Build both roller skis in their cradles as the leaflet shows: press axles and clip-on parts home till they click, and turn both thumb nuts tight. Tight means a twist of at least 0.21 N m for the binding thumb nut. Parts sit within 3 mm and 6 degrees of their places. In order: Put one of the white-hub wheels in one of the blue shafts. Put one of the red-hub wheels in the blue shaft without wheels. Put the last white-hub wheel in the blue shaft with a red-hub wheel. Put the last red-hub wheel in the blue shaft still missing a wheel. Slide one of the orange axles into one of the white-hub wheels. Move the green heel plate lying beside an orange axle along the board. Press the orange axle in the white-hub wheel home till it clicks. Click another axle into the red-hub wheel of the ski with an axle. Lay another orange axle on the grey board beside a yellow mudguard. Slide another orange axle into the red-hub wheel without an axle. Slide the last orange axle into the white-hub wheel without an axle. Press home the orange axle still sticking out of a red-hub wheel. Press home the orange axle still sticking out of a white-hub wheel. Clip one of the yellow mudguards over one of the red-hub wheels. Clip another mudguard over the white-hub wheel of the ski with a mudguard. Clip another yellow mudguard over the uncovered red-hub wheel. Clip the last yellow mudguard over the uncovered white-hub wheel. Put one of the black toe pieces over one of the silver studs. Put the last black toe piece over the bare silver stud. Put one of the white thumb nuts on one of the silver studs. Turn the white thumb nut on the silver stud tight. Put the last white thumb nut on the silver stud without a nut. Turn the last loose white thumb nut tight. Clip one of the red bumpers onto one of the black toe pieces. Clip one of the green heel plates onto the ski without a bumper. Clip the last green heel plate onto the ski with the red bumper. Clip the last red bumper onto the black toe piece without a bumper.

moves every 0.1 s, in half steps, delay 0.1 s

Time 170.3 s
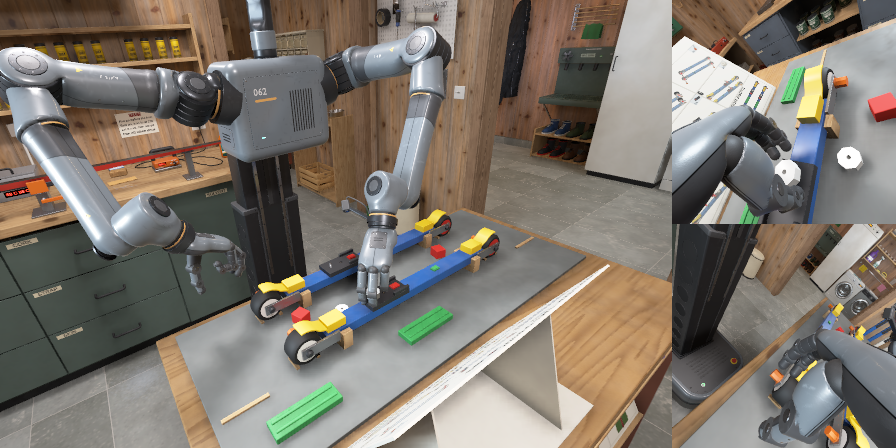C527 R429611410502600501567498574066t517505624i527588625m506588625r487541566e360508425 L512622406500600499514501599044t516484624i526423625m506423625r487459566e553510481

L508502502501388498500e475522475
L506504506501388498500
L506504506502388497500
L502502501502390497500e448534462
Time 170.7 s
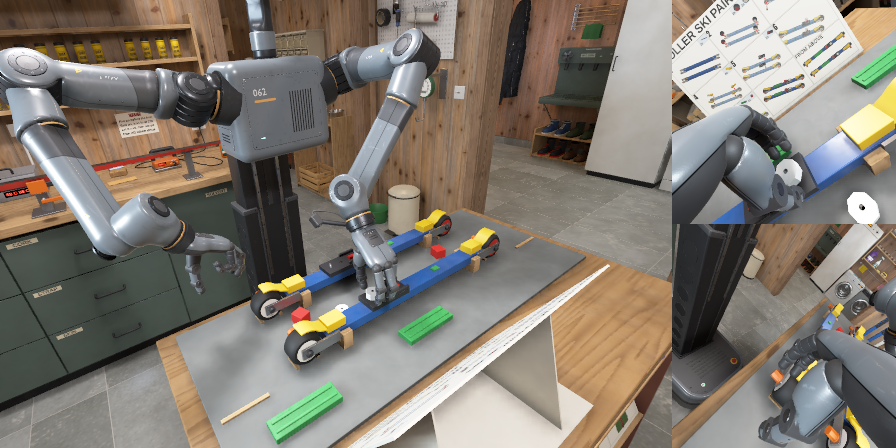C527 R429611410502600501567498574066t517505624i527588625m506588625r487541566e360508425 L513622406500600499436501577044t516484624i526423625m506423625r487459566e545511474

L499502502503390499500
Re500498500 L497500501501388498500e457568474
L499502502503390499500
L502504505503400499500
